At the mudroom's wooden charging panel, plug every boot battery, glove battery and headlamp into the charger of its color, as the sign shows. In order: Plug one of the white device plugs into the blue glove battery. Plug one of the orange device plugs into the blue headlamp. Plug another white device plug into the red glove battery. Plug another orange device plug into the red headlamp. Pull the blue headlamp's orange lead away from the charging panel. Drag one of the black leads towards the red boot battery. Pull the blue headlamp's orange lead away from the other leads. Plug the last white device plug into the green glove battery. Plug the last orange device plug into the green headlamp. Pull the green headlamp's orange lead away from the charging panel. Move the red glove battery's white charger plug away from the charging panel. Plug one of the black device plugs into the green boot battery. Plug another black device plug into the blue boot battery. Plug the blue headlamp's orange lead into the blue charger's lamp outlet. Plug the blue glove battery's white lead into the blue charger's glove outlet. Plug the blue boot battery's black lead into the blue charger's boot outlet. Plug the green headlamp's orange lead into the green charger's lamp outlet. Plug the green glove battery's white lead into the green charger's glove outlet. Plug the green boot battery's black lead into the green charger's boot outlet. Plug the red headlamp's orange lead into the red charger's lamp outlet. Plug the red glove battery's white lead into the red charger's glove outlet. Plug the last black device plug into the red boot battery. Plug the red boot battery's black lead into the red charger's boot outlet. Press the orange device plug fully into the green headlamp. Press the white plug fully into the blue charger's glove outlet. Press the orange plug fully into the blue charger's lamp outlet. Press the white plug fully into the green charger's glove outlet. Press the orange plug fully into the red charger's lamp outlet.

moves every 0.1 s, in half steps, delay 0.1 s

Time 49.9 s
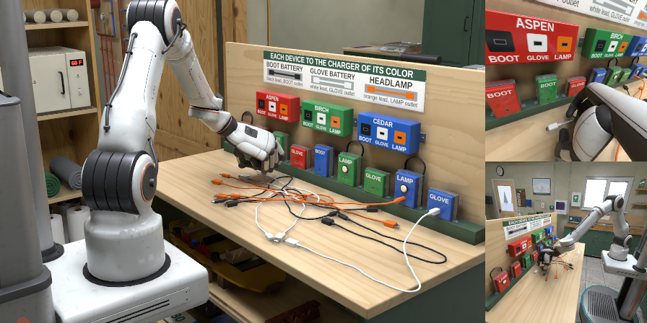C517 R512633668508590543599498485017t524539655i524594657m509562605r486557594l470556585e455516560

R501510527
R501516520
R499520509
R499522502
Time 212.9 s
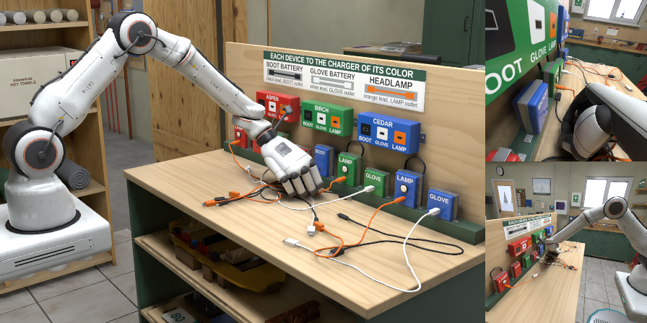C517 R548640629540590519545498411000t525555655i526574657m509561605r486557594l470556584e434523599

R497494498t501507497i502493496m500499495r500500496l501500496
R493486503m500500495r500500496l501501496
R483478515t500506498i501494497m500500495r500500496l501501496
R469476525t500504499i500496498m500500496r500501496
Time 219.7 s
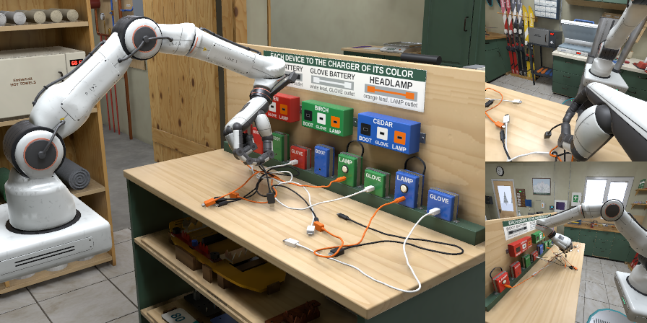C517 R509611608523589461416498445000t524556655i527573657m510564589r486561579l469559572e436525600

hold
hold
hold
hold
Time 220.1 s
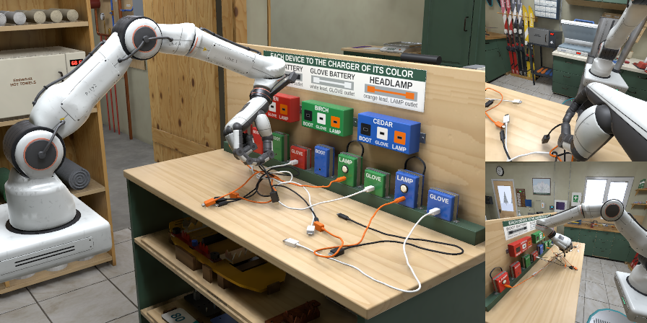C517 R509611607523589461416498445000t524556655i527573657m510564589r486561579l469559572e436525600

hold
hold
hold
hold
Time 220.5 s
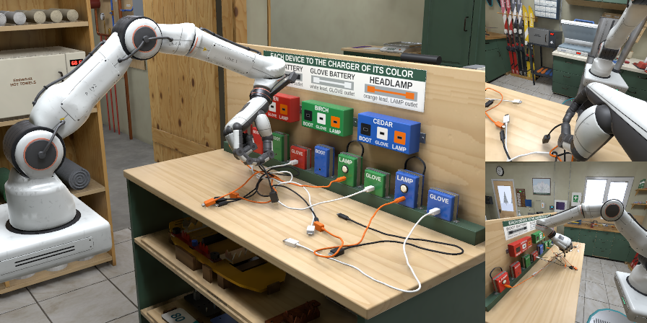C517 R509611607523589461416498445000t524556655i527573657m510564589r486561579l469559572e436525600

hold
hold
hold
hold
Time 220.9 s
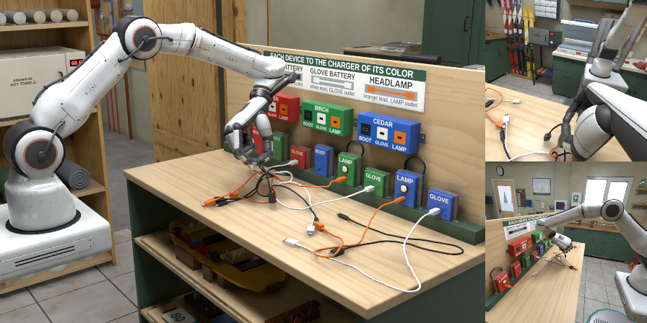C517 R509611607523589461416498445000t524556655i527573657m510564589r486561579l469559572e436525600

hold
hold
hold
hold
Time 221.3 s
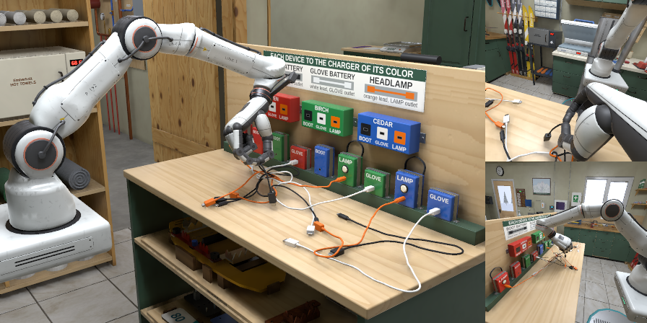C517 R509611607523589461416498445000t524556655i527573657m510564589r486561579l469559572e436525600

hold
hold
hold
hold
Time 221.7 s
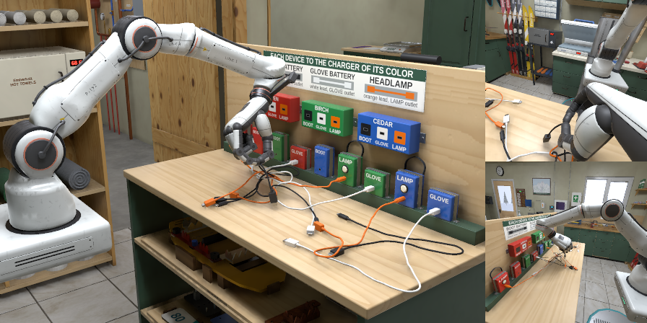C517 R509611607523589461416498445000t524556655i527573657m510564589r486561579l469559572e436525600

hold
R491514492500488500500
R487528484500476500500
R482528480500470500500
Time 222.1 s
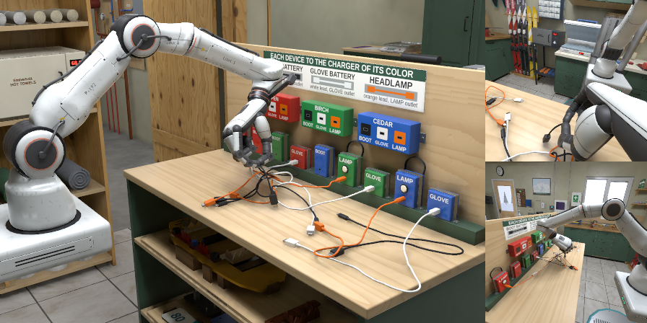C517 R508615606527589463421498438000t524556655i527573657m510564589r486561579l469559572e434523600

R481520482502466501500
R479518481502466501500
R479518478500466500500
R480520479500464500500
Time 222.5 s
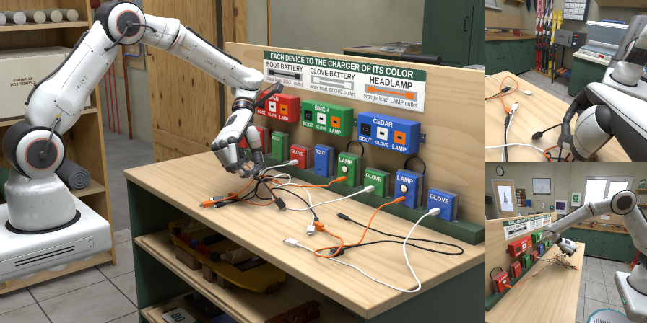C517 R505620602535589472440498420000t524556655i527573657m510564589r486561579l469559572e425515597

R482522480500464500500
R482524480500464500500
R480524479500464500500
R483524482500466500500
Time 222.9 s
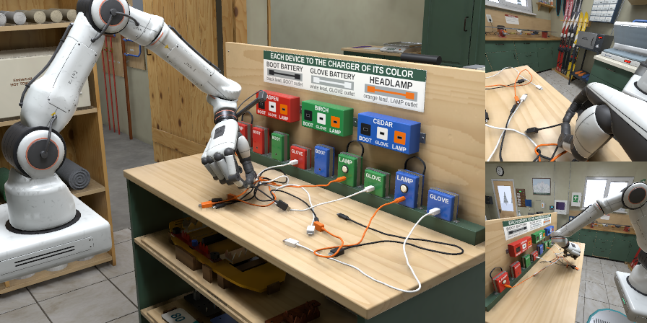C517 R502625599542589482464498407000t524556655i527573657m510564589r486561579l469559572e417508593

R487526484500468500500
R487528484500468500500
R486526485500472500500
R489526488499482502500
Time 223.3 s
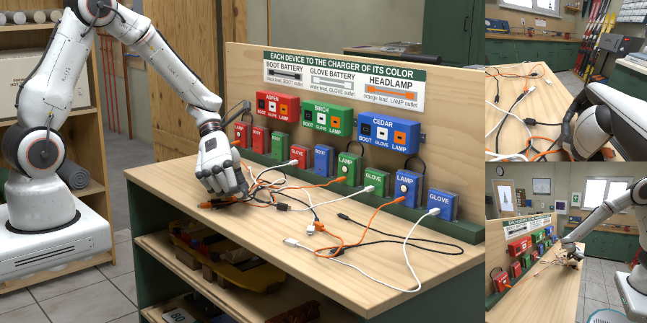C517 R499632597545589493487499401000t524555655i527573657m510564589r486561579l469559572e412505589

R493524493
R496514495
hold
hold
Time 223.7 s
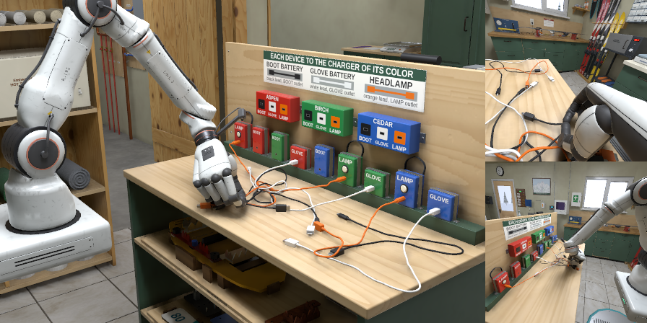C517 R498635596544589494490498401000t524556655i527573657m510564589r486561579l469559572e413505590

hold
Rt501506497
Rt500502498i500499497m500500503r500499502l501499502
Rt500493499i499510499m499498510r500499506l501499505
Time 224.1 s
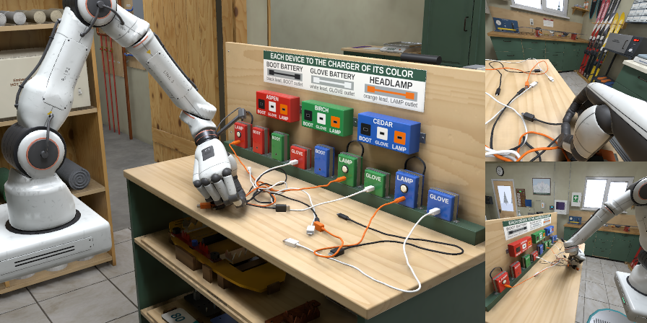C517 R498635596544590494490498401000t524555655i527574657m510564590r486561580l469559573e413505590

Rt500488500i498517499m499498508r500497512l502496508
Rt500488501i498515501m499499511r500498506l501497509
Rt500491500m500500508r500500503
Rt500495499m500499505r500500503
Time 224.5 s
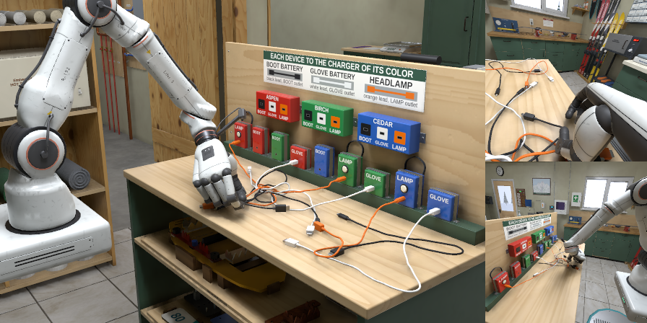C517 R498635596544590494490498401013t525542655i525591657m509561604r486558589l470555583e413505590

Rt499497499m500500502r500500503l500500502
hold
Rt499500500r500499502
R501496498t500502500
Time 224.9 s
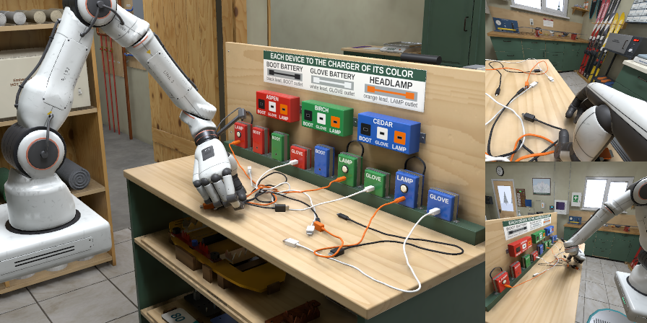C517 R498635596544590494490498401016t524538654i525591657m509561605r486558593l469555585e413505590

R499484497501496498500
R499468497501490498500t500503501
R503450492500480500500
R509444487499476502500t500503500
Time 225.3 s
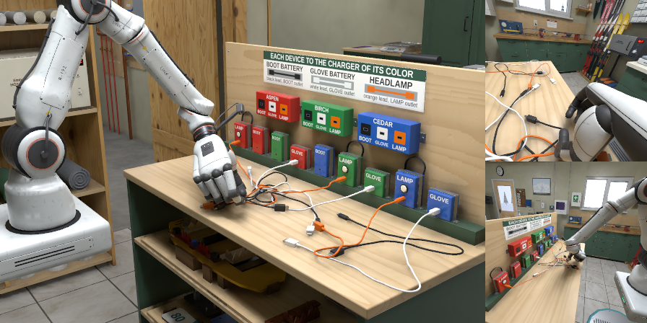C517 R499629596545589498498498400014t524541655i525591657m509561605r486557594l469555585e408502585

R508462488500482500500
hold
R498498499
hold
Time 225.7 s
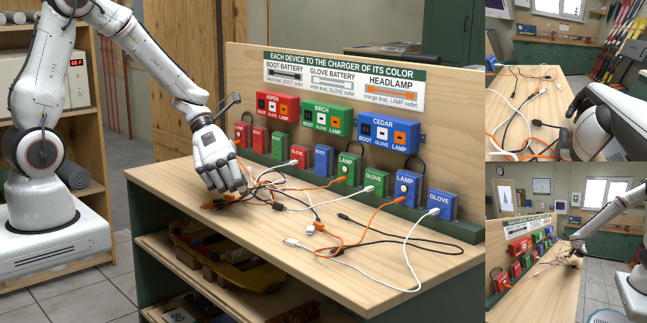C517 R500624595545589501506498400013t524542655i525591657m509561605r486557594l469555585e403499581

hold
hold
R501510503t499495499i499506499
R501518506t498488501i498511501
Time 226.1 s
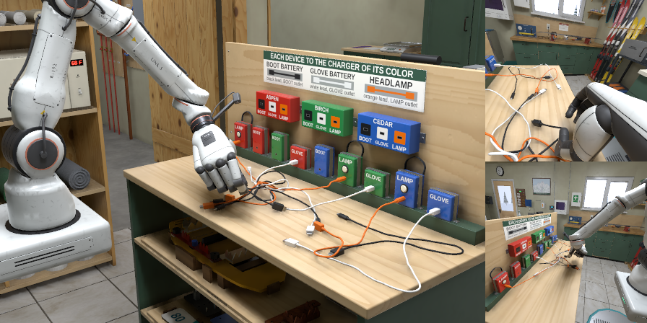C517 R500625595545589501506498400015t524541655i524593657m509561605r486557594l469555585e404500582

R503522509t496484506i498511505
R505518511t496487506
R505518511t498497504
R505514513t500502501
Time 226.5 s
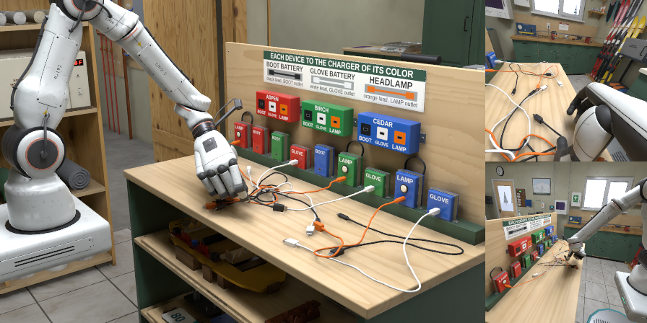C517 R501629598545589501506498400036t520525661i522604661m509561605r486557594l469555585e408502585

R510510514500498500500
R513506513500496500500t502502499
R515500513502496501500
R519490511502494501500
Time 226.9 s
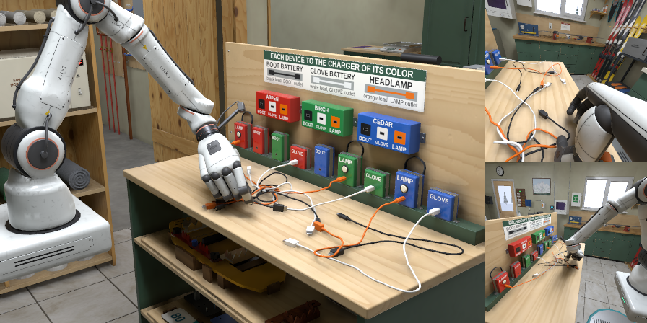C517 R504631601544590502508498400032t522529660i522604662m509561605r486557594l469555585e410503588

R525474505500486500500
R529462500501482498500
R518472498501488498500
hold
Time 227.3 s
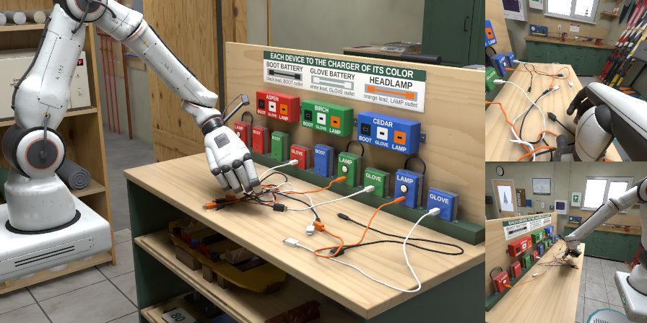C517 R509626602544590506517499402032t522529660i522604662m509561605r486557594l469555585e408502584

hold
R498498499
R498498499
hold
R499498502500498500500t501502496i501498495
R496498517500488500500t501508495i501492495
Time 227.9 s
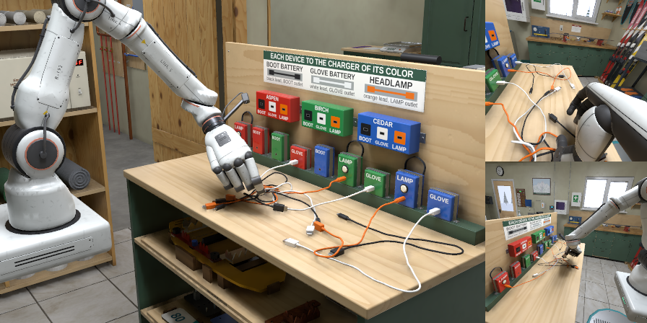C517 R509626602544589506518498402032t523529660i522604661m509561605r486557594l469555585e408502584

R493496532500478500500t502511496i502489497
R491494542500470500500t501509498
R492494548502466501500t499498501i500499499
R491494549502464501500t499495499i500498498m500500499r500500499l501501499
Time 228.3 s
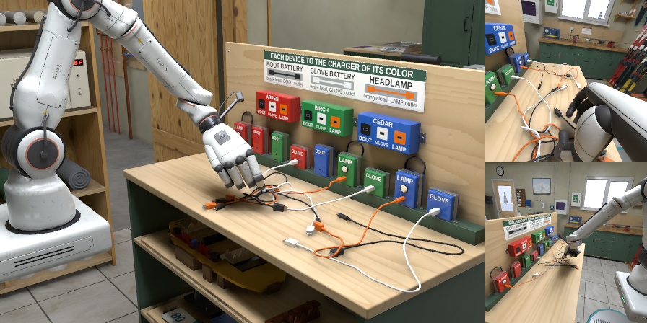C517 R508625610542590514535498406016t524540655i525593657m509561605r486557594l469555585e404500583

R492494548501466498500t500500499i500498500m500501500r500500501l501500500
R492492550501466498500t501502499i500499500r500500501
R492494550502466501500t501505499i500497499m500500499r500500499l500500499
R492494550502464501500t501503500i500499500m500500501r500500499l500501500
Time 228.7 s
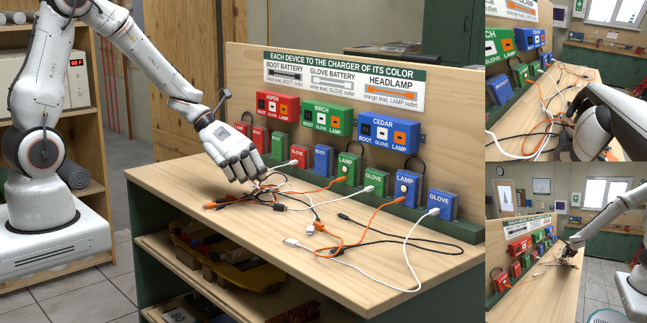C517 R506624622537590524557498418018t524538655i524592656m509562605r486557594l470555585e401499582

R492494548503464499500t500501500i500499500m500500501
R492494548503466499500t500503499i500497499m500500498r500500498l501500498
R494492549502466501500t500501500i500500501m500501500r500500501l500499500
R495492550502466501500i500499500r500500501
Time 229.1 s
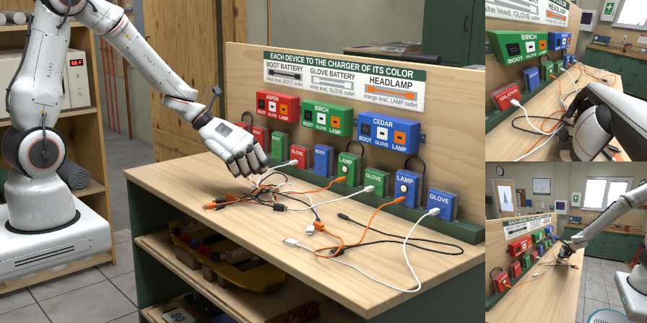C517 R504623634529590534577499436013t524541654i525590656m509561604r486557592l470556583e399498580

R495492550503466499500t500500501i500501501m500500502l500500501
R492492550503464499500
R494492549500464500500i500501500
R495492550502466501500
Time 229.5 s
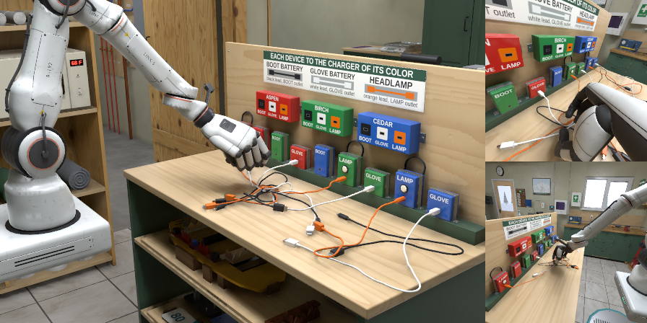C517 R502622645519590540591500458014t524541655i525591657m509562605r486557593l470555584e399498580

R495494550502466501500
R494494549503466499500
R496492545503468499500
R496494527502480501500
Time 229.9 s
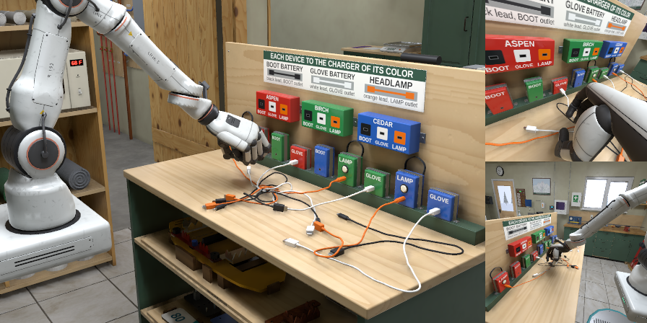C517 R501621657508590544598500483014t524541655i525592657m509562605r486557594l470555584e401499581

R499496509
R501494498501500498500
hold
hold
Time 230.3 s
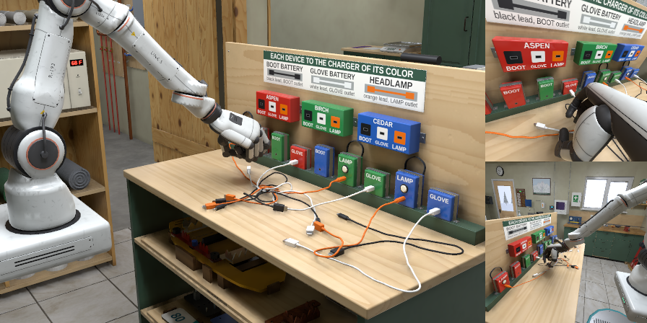C517 R500621659505590544599500489014t524541655i525592657m509562605r486557594l470555584e401499581

hold
R497508512501502496500t500503500i500497500
R495516528498502492500t500505500i500495500
R492524543497504486500i500495500
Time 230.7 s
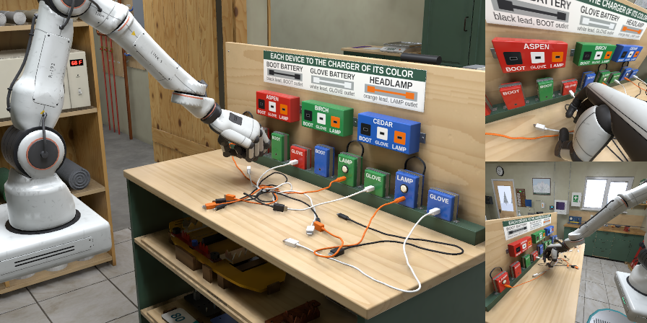C517 R500622661507590544599498488011t524543655i525590657m509562605r486557594l470555584e403500583

R492526550498504482500t500503500i500496500
R490528554499504480500t500498499i500499499
R492528550500504483500t501502498i501496498m500500498r500500498l501500499
R493530539500502486500t500499500i500499500m500501500r500500501l501500500
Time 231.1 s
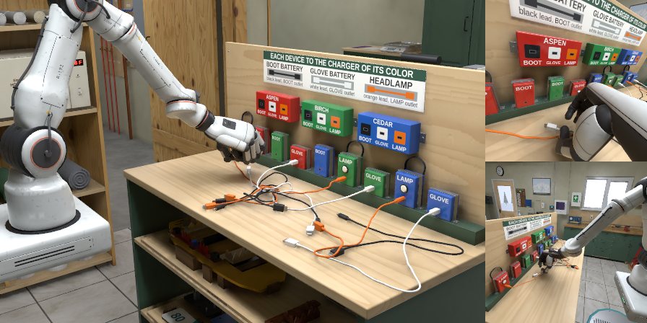C517 R500628672520589542598485485007t524546654i525587656m509561605r486557593l470555584e406504594

R496528524500502490500t500502499i500497499m500500499r500500499l500500499
R497528508t500501501i500501501m500500502r500500501l500500501
R500526500t500502500i500498499m500500501r500500499l500501500
R505514496t500501501i500501501r500500501l500500501
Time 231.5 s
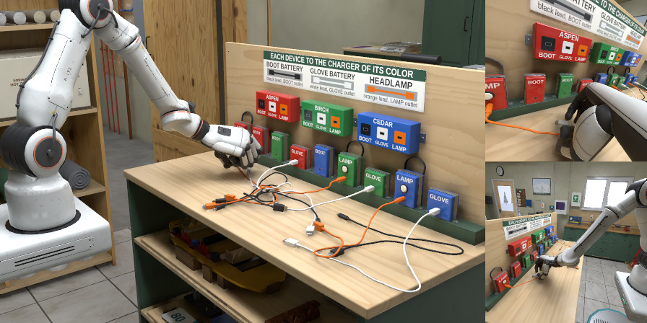C517 R499635677525588541597479484005t525547654i525585656m509561605r486557593l470555584e409508600

R509502497
R512498496
R517498497
R517504497
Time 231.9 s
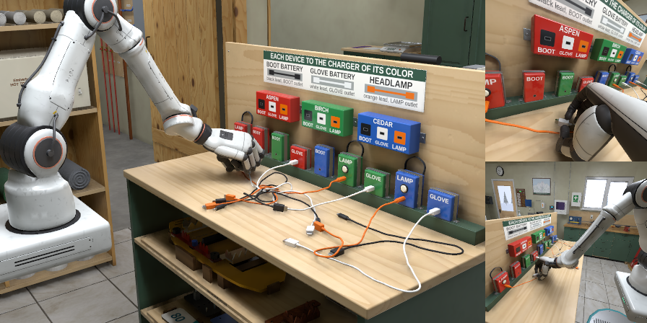C517 R502636677525588541597480484004t525548655i526585656m509561605r486557594l469555585e411509600

R517508497i499501500
R514508497501500503500
R514506497502500508500
R513506499503500514500
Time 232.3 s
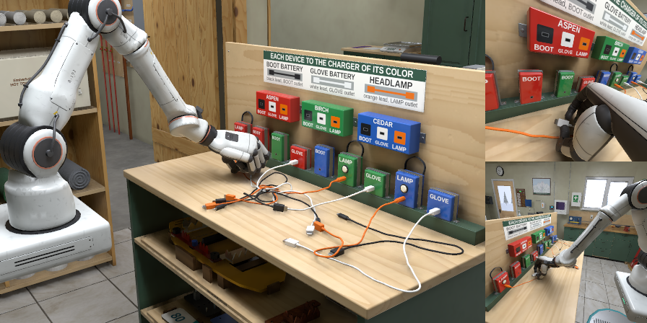C517 R505638677524588541597481484005t525548655i525586657m509562605r486557594l469555585e413510601

R511510498504500519500i500499500
R508506496504500522500t499499500
R503504495503500521500t499503500i500497500
R501502498501500513500t499504500i500499500
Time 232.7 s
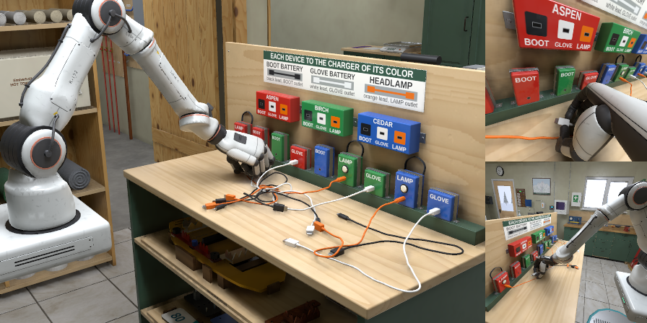C517 R507640676510589544599497484005t525547654i525586657m509562605r486557594l469555585e416510599

Rt499501500
Rt500502499i501496499m500500499r500500499l501500499
Rt500506497i501493497m500500496r500500496l501501496
Rt500509496i501491496m500500495
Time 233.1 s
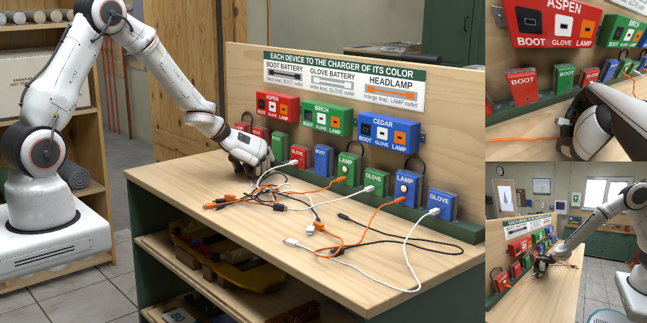C517 R507640677507590544599500484003t525549654i526585657m509562604r486557593l470555584e416510599

R499500497m500500495r500500496l501501496
R499498497501498498500m500500495r500500496l501501496
R499484497501496498500m500500496r500500496
R496470495500492500500m500500496r500501496l500501497
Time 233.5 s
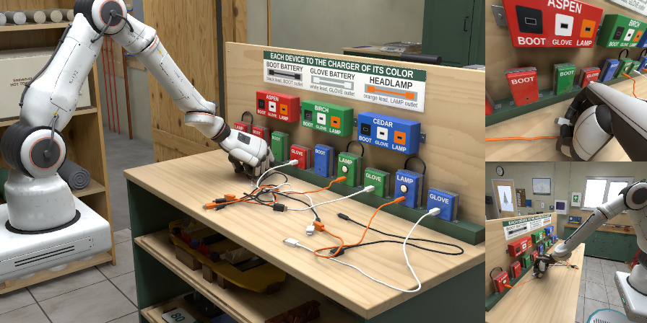C517 R506640677507590544599500485002t525549654i525584656m509562597r486557587l470557578e416510598

R486466488498484503500t500507497i501493497m500500496r500501496l500501497
R473474479497476505500t500504499i501495499m500500496r499501496l500501497
R466484475497472505500i501496499m500501496r499501497l500501497
R463490473497470505500i501496498r499502498
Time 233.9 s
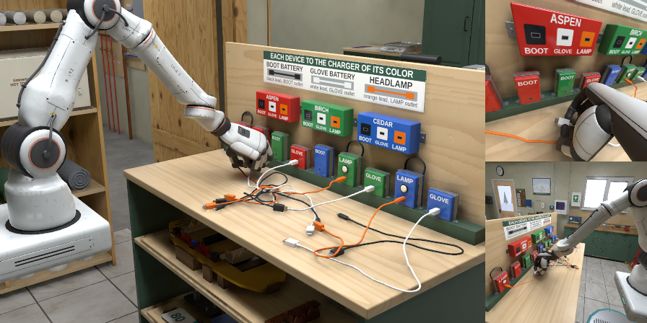C517 R502634674499590543600502498002t525549654i525584657m509562592r486558582l470558575e413506592

R460494470497468505500t500505498i501495497m500502498r500502498l500501498
R458496466497466505500t501506498i501494497
R453498466498464503500t501507497i501493497m500501499r500502498
R450498464501462503500t501508497i501492497
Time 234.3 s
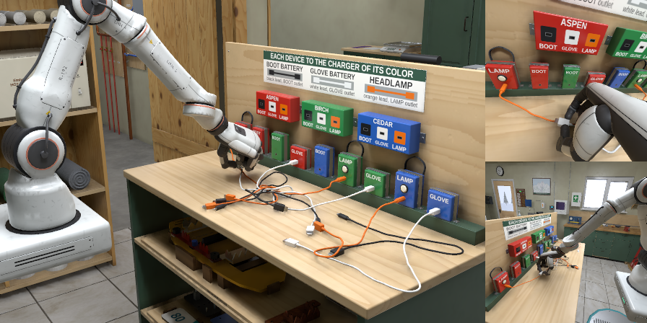C517 R493633667486592538597506522003t525549654i526584657m509564590r486560580l469560572e410502585

R450498464502462501500t500508496i501492496
R450500464503462502500
R450502464504462501500
R451506465506464502500
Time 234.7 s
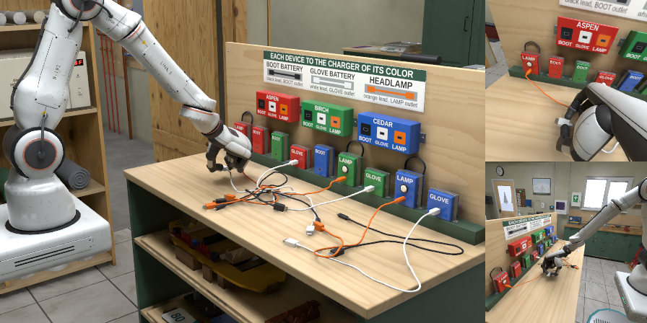C517 R482633660476591534587505548003t525550654i525584656m509564589r486561579l469560572e408500580

R460518473506468502500
R475528483505476503500
R488532489
R496526495501496503500t500506497i501494497
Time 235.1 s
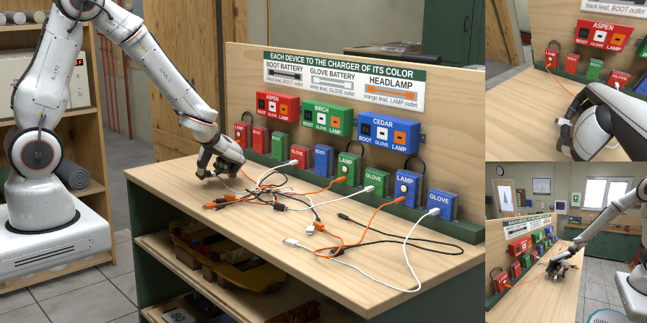C517 R474637655469590531576503565003t525550654i525584656m509564589r486561579l469560572e412502580

R497516498t500502499i500498499
R501504498500500500500t500499500i500501500
Rt500499500i500501500
Rt500498500i500502500
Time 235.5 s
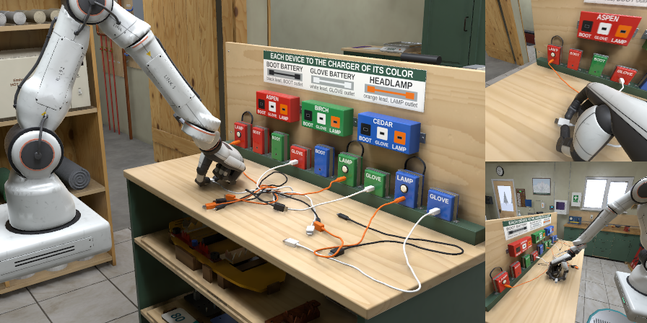C517 R474640655468589531575504566005t524548654i525585657m509564589r486561579l469560572e414503580

R498498499t500498500i500502500
Rt500494500i499506500m500499502r500499502l500499502
Rm500499508
Rm500497511r500497508l501497507
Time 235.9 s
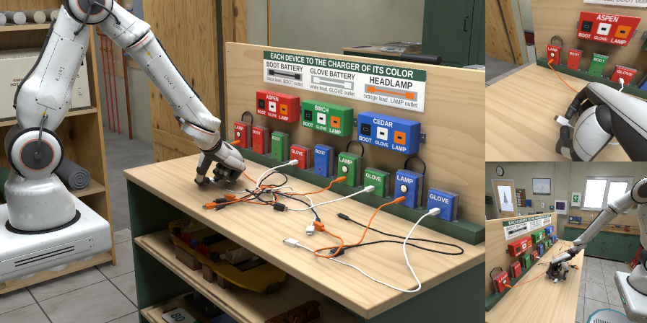C517 R474640655468590531575504566011t524544654i525589657m509563591r486560580l469559573e414503580

Rm500498510r500498506l502496506
R498498499i500501500m499500507l501498507
R498488499m499501504r500500503l500499505
R502474494m500501503l500501504
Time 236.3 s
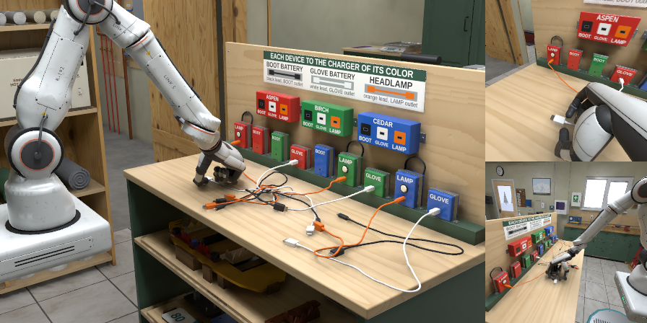C517 R474640655468590531575504566014t524541654i524592657m509561603r486558587l470555581e413503580

R520458475r500500503l501500502
R535452459i500499500r500500503l501500501
R528466466r500500503
Rr500500503
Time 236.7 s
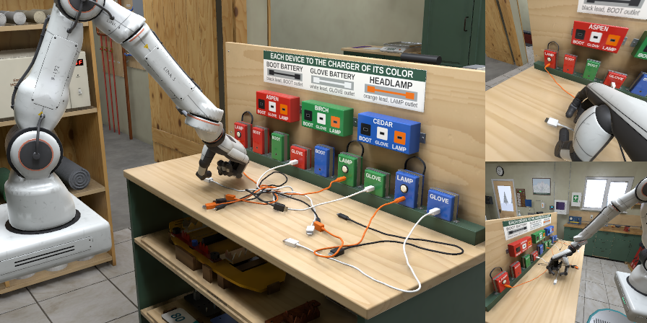C517 R479631649469590531575503566014t524541654i525592657m509562605r486558591l470555584e410501576

hold
hold
hold
R507484493499516497500
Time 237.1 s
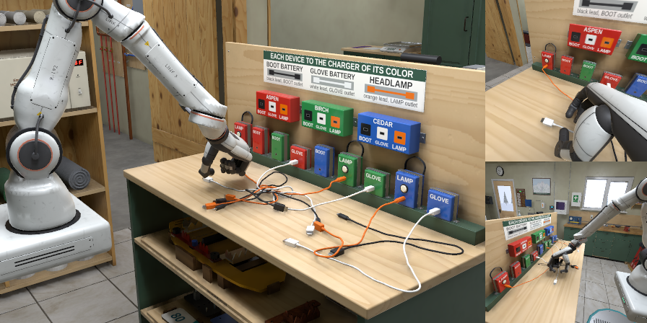C517 R479631649468589531575504566014t524541654i525592657m509562605r486558594l470555584e410501576

R518470488497532493500
R520462485497538493500
R519464486497538493500
R519464486500538493500
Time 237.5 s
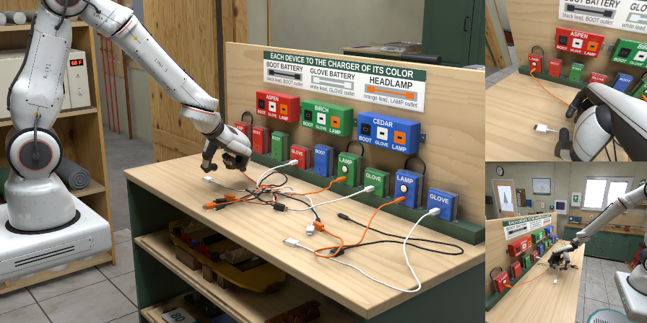C517 R484625647479591536588502547014t524541654i525592657m509562605r486558594l470555584e400497573

R519462486500538493500
R520462485500538493500
R520464485500538493500
R523466484502538494500
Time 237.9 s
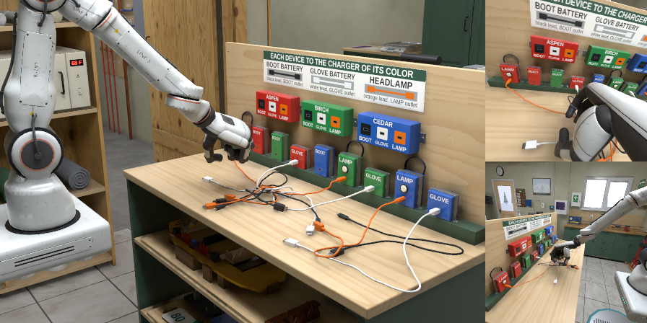C517 R489617644495591540598497520014t524541654i525592657m509562605r486558594l470555584e390495569

R524468482503538495500
R525474478502538497500
R523478477502536497500
R524482475501536498500
